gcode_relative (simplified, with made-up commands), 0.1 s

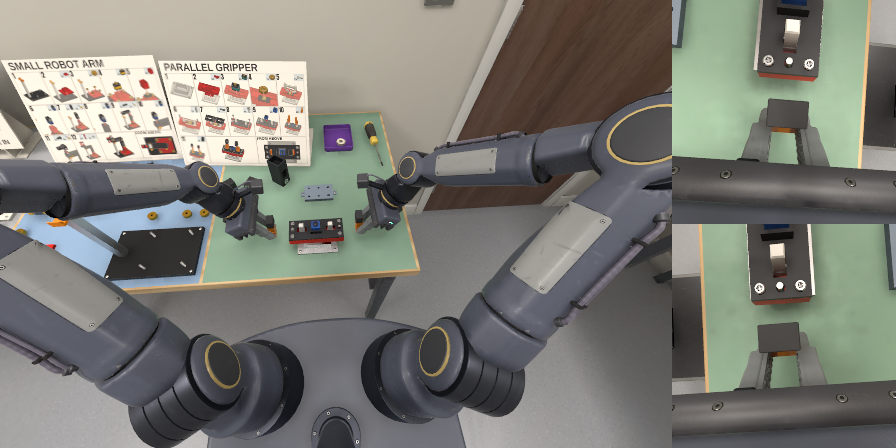R 407 -97 69, -1 47 -88, 100 2 0, 21. L 406 140 69, 0 -47 -88, -100 0 0, 21. Base. Head -4 58. Camera 42 -5 671, 53 -4 -85, -7 -100 0

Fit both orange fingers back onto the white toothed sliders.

T1 G91 G1 X0.2 Y2.6 Z14.0 A0.0 B0.0 C0.0 S0.0
T2 G91 G1 X0.7 Y-2.3 Z14.9 A0.0 B0.0 C0.0 S0.0
